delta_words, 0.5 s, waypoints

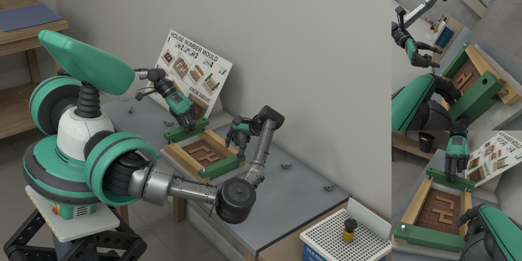R 128 980 1377, -26 96 -7, -37 -3 93, 46, tips 15 6 124, 15 90 125, 6 44 74, -10 40 66, -22 39 59. L -32 1000 1553, 31 95 3, -56 16 81, 23, tips 15 -27 124, 25 -65 125, 6 -65 125, -10 -43 56, -22 -42 51. Base. Camera 1089, 0 55 84, 100 0 0

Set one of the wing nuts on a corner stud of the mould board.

R right 55 down 7 near 12 tipaway 1 cw 21 tipleft 1 close 19t500515500i500484500m500500499r500500499l500500500 L left 1 down 7 tipaway 0 close 15t502478493i498511497m500509496r500501500l500500500 B500500500
